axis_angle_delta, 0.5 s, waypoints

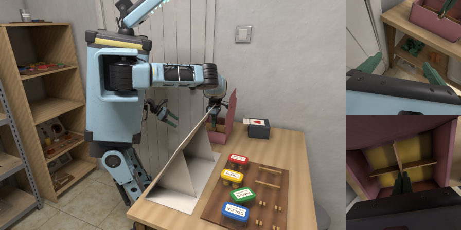R 475 50 858, 1 0 -100, -56 -83 -1, 2. L 280 231 817, 79 -21 -57, -26 -97 0, 110. Base. Camera 67 -1059 1418, 14 91 -39, 99 -16 -3

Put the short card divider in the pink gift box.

right position: 0.0 0.1 -1.9; gripper: 0.0
left rotation: 0.61 -0.78 -0.14 0.2
base: 0.0 0.0 0.0
